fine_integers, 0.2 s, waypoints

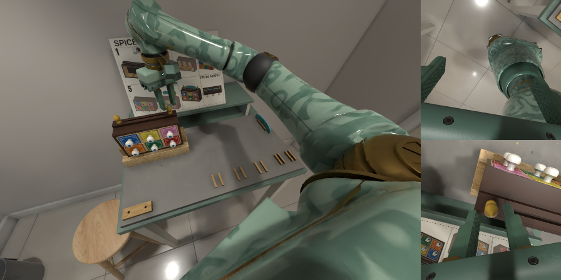R 566 -178 1030, 0 1 -100, -18 98 1, 30. L 308 274 1086, 0 0 -100, 0 -100 0, 110. Base. Head -37 49. Camera 157 -47 1303, 53 -40 -75, -61 -80 0
56581,-17801,103044,-2911,31263,124,3049,30762,27431,108567,31401,60,-77,11000,0,0,0,-6499,8465

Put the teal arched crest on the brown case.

56189,-19205,104792,-4680,31057,125,3049,30731,27452,108564,31399,58,-72,11000,3,-1,-1,-6478,8464
